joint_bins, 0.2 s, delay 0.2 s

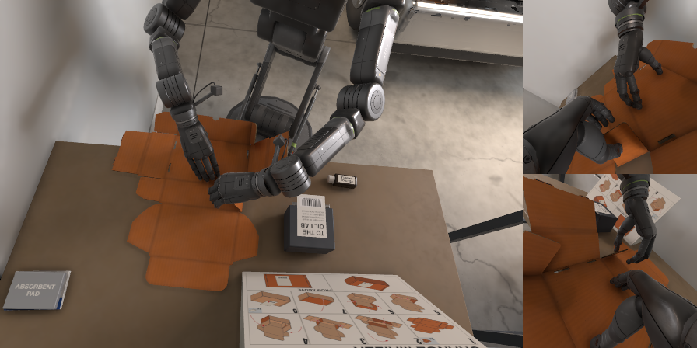R joints 50 23 -48 83 57 -64 -6, 546 -47 816, -5 11 -99, 69 73 5, 96, tips 15 -12 122, 21 105 124, 4 106 125, -13 107 122, -28 104 102. L joints 64 14 -44 49 80 -66 -55, 633 61 852, 6 -15 -99, -34 93 -16, 39, tips 15 -17 125, 21 -71 126, 4 -71 125, -13 -72 122, -27 -74 109. Torso joints 275. Base. Camera 873 177 1570, -42 -8 -90, -39 92 10

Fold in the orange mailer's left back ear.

128 128 128 128 128 128 128 234 128 128 128 128 128 128 128 128 128 128 128 128 128 128 128 126 138 113 153 113 141 138 91 128 128 127 128 128 128 128 128 128 128 128 128 128 128 128 128 128 128 128
